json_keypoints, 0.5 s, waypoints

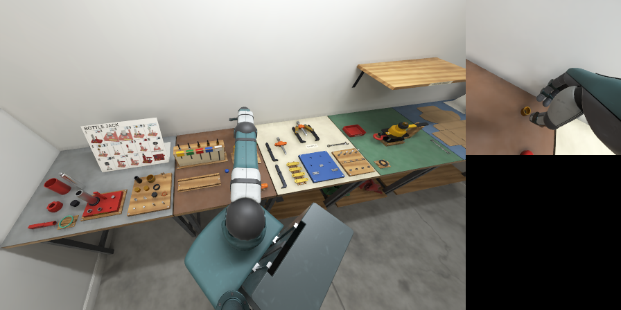R 586 -579 60, 0 0 -100, 66 -75 0, 24, tips 15 27 125, 22 66 125, 4 67 126. Base. Head -46 52. Camera -7 119 866, 43 -44 -79, -72 -70 0
{"arm": {"points": [586.0, -579.0, 180.5, 570.9, -562.0, 60.6, 600.2, -595.4, 60.4], "thumb": [15.4, 27.0, 124.7], "index": [21.6, 66.2, 125.3], "middle": [3.6, 66.8, 125.5]}, "base": [0.0, 0.0, 0.000], "head": [-0.799, 0.907]}

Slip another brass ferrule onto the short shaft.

{"arm": {"points": [587.7, -572.7, 135.6, 577.2, -560.8, 14.6, 606.7, -594.1, 16.9], "thumb": [15.6, 26.9, 124.7], "index": [21.5, 66.2, 125.3], "middle": [3.7, 66.8, 125.5]}, "base": [0.1, 0.0, 0.001], "head": [-0.798, 0.907]}
